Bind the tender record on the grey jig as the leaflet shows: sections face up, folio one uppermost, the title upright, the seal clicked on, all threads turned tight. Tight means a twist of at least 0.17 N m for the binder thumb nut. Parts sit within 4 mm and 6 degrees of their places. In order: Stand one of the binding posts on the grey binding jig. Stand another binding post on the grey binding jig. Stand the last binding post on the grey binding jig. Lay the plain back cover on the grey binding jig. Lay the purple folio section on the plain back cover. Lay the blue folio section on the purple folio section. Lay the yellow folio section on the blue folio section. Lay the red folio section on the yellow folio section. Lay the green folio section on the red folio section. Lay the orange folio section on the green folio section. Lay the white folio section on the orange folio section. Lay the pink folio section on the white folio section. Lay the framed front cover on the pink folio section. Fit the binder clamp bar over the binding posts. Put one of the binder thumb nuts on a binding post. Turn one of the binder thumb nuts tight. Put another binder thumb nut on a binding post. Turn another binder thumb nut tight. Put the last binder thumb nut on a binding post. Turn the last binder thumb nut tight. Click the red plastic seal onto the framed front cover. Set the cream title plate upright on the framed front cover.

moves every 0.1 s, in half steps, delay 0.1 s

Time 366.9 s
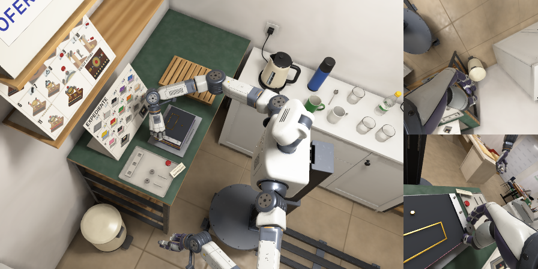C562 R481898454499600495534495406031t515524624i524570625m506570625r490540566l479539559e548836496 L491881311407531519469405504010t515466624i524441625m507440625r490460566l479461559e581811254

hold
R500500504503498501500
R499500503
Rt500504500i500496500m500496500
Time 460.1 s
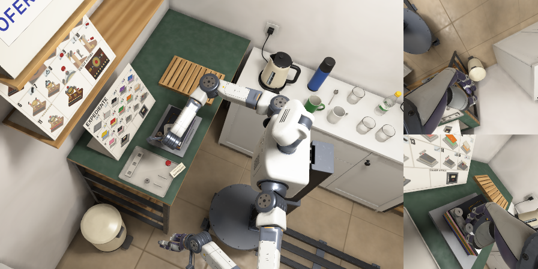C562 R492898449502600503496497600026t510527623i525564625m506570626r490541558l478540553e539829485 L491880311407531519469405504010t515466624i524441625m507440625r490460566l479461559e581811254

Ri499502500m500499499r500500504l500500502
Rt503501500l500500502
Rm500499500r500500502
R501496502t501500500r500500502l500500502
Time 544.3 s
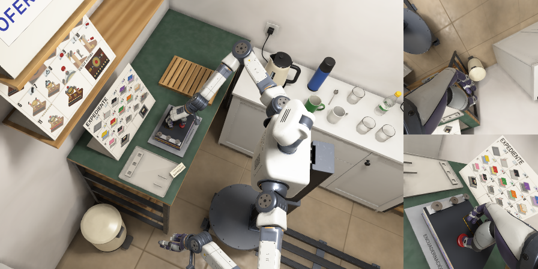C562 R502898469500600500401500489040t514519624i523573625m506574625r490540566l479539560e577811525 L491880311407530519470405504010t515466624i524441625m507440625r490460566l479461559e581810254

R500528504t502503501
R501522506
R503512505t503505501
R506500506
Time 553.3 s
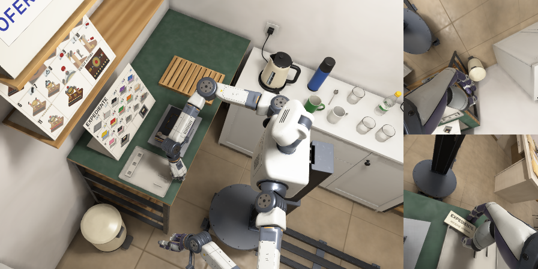C562 R503914407472596509568526432045t515517624i524576625m507577625r491540566l479539559e536826479 L491881311407531519469405504010t515466624i524441625m507440625r490460566l479461559e582811254

hold
Ri500501500
hold
Rt500505500i500496500m500495500
hold
Rt500505500i500495500m500495500
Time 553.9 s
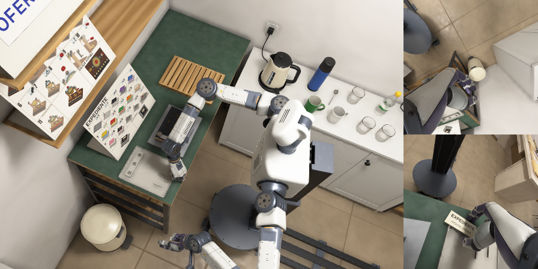C562 R503915407472596509568526432040t515519625i524574625m507574625r491540566l479539559e536827479 L491881311407531519469405504010t515466624i524441625m507440625r490460566l479461559e582811254

Rt500504500i500495500m500495500
Rt500504500
Rt500503499i499499500m500499499
Rt500509498i499498499m499497498r499500498l500501499
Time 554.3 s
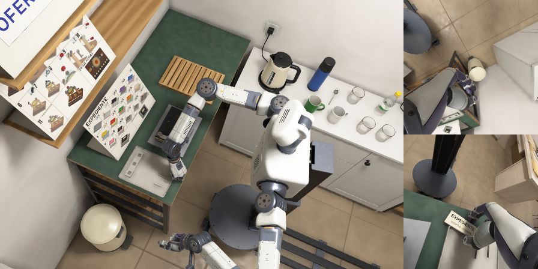C562 R503915407472596509568526432034t515522625i524570625m507570626r491540566l479539559e536827479 L491881311407531519469405504010t515466624i524441625m507440625r490460566l479461559e582811254

Rt501514497i499495499m499495498r500500497l501500497
Rt501514497i499494499m500494498r500500497l501500497
Rt501514497i499493499m500493498r500500497l501500497
Ri500492498m500492498r500500497
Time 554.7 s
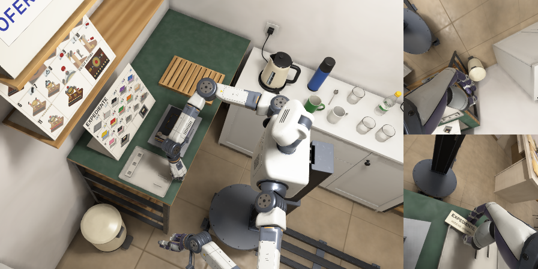C562 R503915407472596509568526432032t515524624i523570625m506570625r490540563l479539556e536827479 L491881311407531519469405504010t515466624i524441625m507440625r490460566l479461559e582811254

Rr500500497l500500498
R500498500r500500497l500500498
R500494500
R500488500r500501498l500501498e495486496
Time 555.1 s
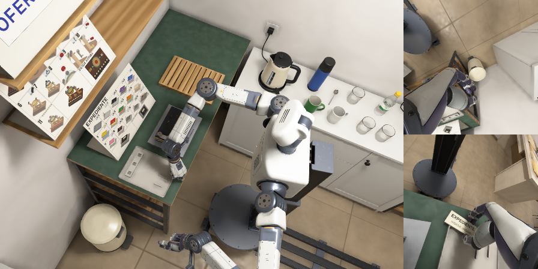C562 R503914407472596509568526432032t515523624i524569625m506570625r490540559l479539554e536826479 L491881311407531519469405504010t515466624i524441625m507440625r490460566l479461559e582811254

R500478500
R500470500
R500472500m500493498r499501499l500501499
R500478500
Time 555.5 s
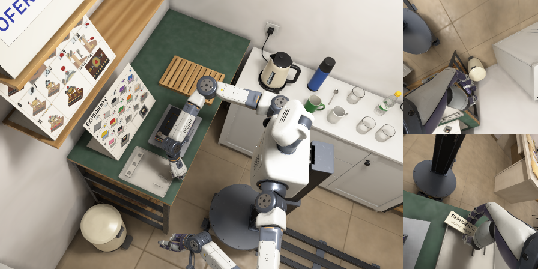C562 R503910407472596509568526432032t515523624i524569625m506570625r491541558l479540552e536823479 L491881311407531519469405504010t515466624i524441625m507440625r490460566l479461559e581811254

R500486500502500499500
Rr500501499l500501499
hold
hold
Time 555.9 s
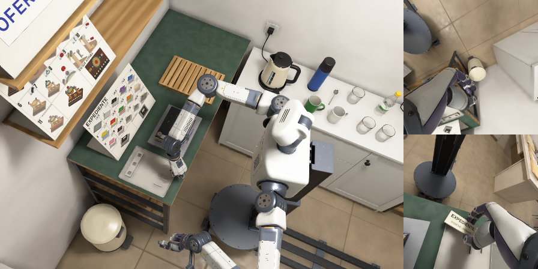C562 R503907407472596509568526432032t515523624i524569625m507570625r490542557l478541551e536821480 L491881311407531519469405504010t515466624i524441625m507440625r490460566l479461559e581811254

hold
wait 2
R500496509498510501500
R499490519496522502500
R497482536495538503500
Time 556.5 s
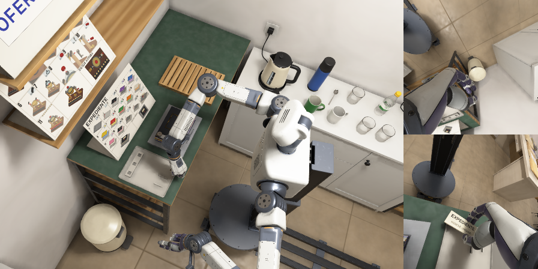C562 R503906408472596510564526428032t515523624i524569625m507570625r490542556l478542551e536821481 L491881311407531519469405504010t515466624i524441625m507440625r490460566l479461559e582811254

R497476549491552505500e529466562
R497470557489560506500
R496468559489564506500
R497470561491566505500
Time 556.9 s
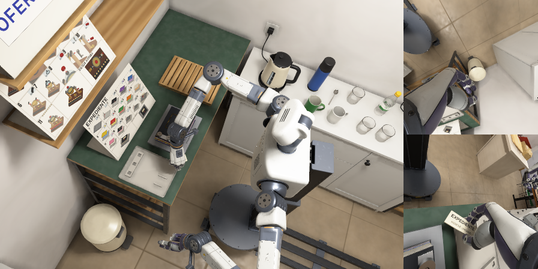C562 R502901419474595515530523407032t515523624i524569625m507570625r490542556l478542551e542815493 L491881311407531519469405504010t515466624i524441625m507440625r490460566l479461559e581810254

R496468559491566505500e541454550
R496470559491566505500e544450547
R496472559489566506500
R497476561489566506500
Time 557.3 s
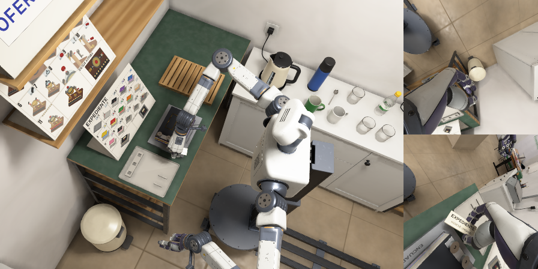C562 R501894433479596520481516403032t515523624i524569625m507570625r490542556l478542551e552805505 L491881311407531519469405504010t515466624i524441625m507440625r490460566l479461559e581810254

R495478562491566505500
R495482562491568505500
R494484560491568505500
R494486560491566505500
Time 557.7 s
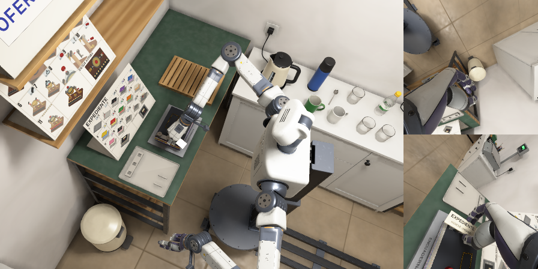C562 R501890446486597522436508423032t515523624i524569625m507570625r490542556l478542551e563805516 L491880311407531519469405504010t515466624i524441625m507440625r490460566l479461559e581810254

R495490562491566505500
R495496562489568506500e532522521
R495500562489568506500e524520514
R495506562492566507500e515518510
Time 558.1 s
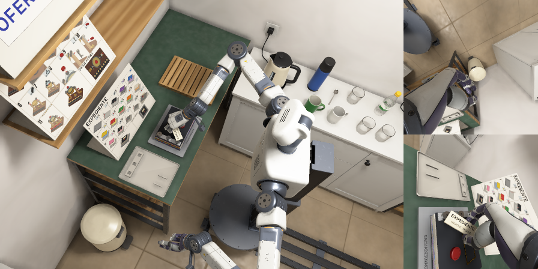C562 R500888459492598519407500464032t515523624i524569625m507570625r490542556l478542551e571811522 L491880311407531519469405504010t515466624i524441625m507440625r490460566l479461559e581810254

R496512559492566507500
R496516559491566505500
R496522559491564505500
R496526550493554504500
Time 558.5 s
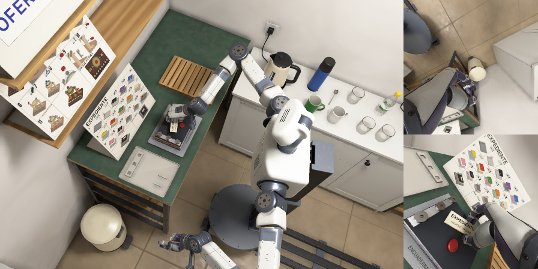C562 R499891473497599515401495513032t515523624i524569625m507570625r490542556l478542551e575816524 L491881311407531519469405504010t515466624i524441625m507440625r490460566l479461559e581810254

R498526538495540503500
R498522522496524502500e493508495
R500516509500510500500
R501508502
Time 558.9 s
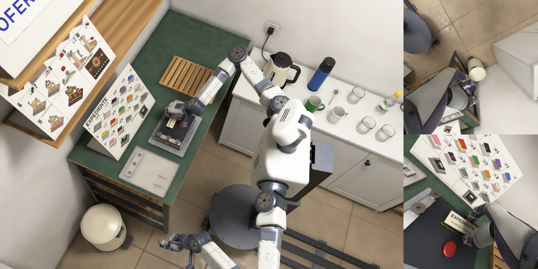C562 R498896480499599512408494538032t515523624i524569625m507570625r490542556l478542551e574820523 L491880311407531519469405504010t515466624i524441625m507440625r490460566l479461559e581810254

hold
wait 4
Rt502515497r500501500
hold
hold
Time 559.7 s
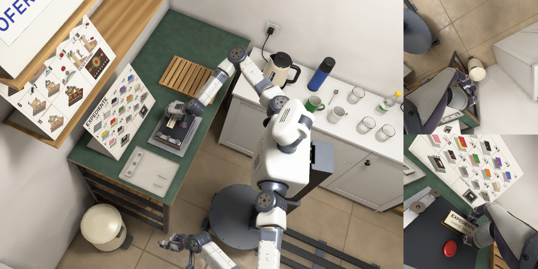C562 R498897480499599512408494538032t516523624i524569625m507570625r490543556l478542551e574820523 L491881311407531519469405504010t515466624i524441625m507440625r490460566l479461559e581810254

R498502501
R498504501
R496506502500502500500
R497508504
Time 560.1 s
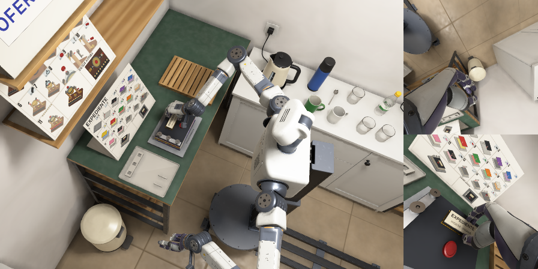C562 R498897480499599512408494539032t516523624i524569625m507570625r490543556l478542551e573820523 L491881311407531519469405504010t515466624i524441625m507440625r490460566l479461559e581810254

R497508504502500499500
hold
R500502500
hold
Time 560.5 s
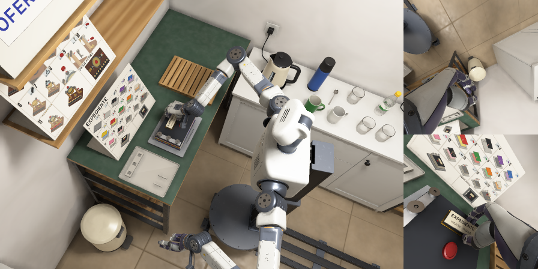C562 R498898480500599513408495539032t516523624i524569625m507570625r490543556l478542551e573821523 L491881311407531519469405504010t515466624i524441625m507440625r490460566l479461559e581810254

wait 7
R498502501499498498500
hold
R500504500
R499506498
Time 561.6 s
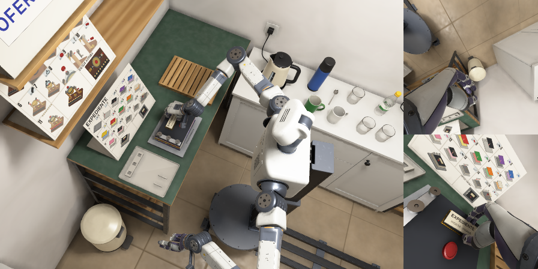C562 R498899480500599513408495538032t516523624i524569625m507570625r490543556l478542551e573821523 L491881311407531519469405504010t515466624i524441625m507440625r490460566l479461559e581810254

R499506498
R500504500
hold
hold
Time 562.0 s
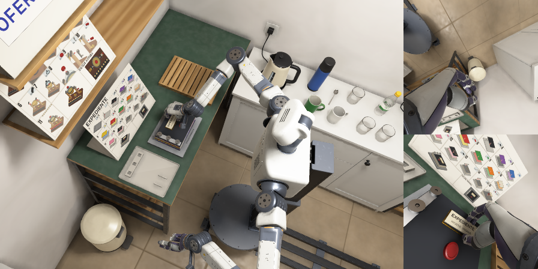C562 R497900480500599513408495538032t516523624i524569625m507570625r490543556l478542551e573821522 L491881311407531519469405504010t515466624i524441625m507440625r490460566l479461559e581810254

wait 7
Rt501515497m499494499
R503500501
R503500501502500499500
hold
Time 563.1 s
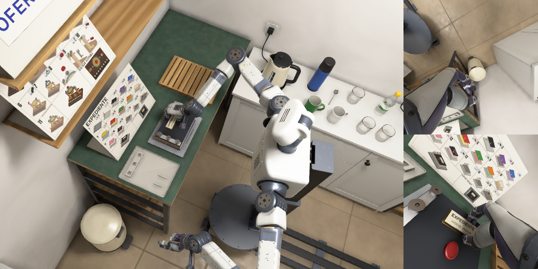C562 R498900480500599513408495538032t516523625i524570625m506570626r490543556l478542551e573821522 L491881311407531519469405504010t515466624i524441625m507440625r490460566l479461559e581810254

R499500498504500498500
hold
R499500498504498500500
hold
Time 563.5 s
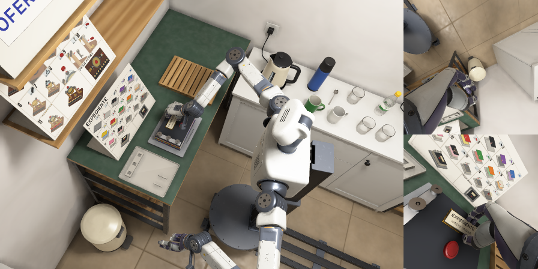C562 R498900480501599515408496538032t516523625i524570625m506570626r490543556l478542551e572821522 L491881311407531519469405504010t515466624i524441625m507440625r490460566l479461559e581810254

R499500498502500499500
hold
hold
hold
